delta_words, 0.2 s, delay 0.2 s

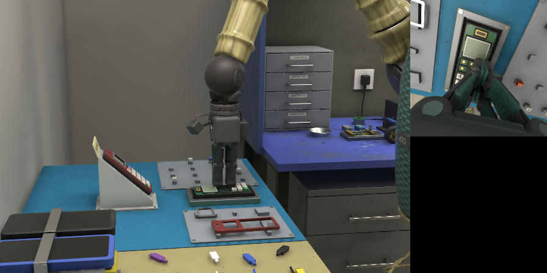R 43 401 1205, 1 100 0, -14 0 99, 0. Camera 440, 0 25 97, 100 0 0

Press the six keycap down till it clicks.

R up 3 tipleft 1
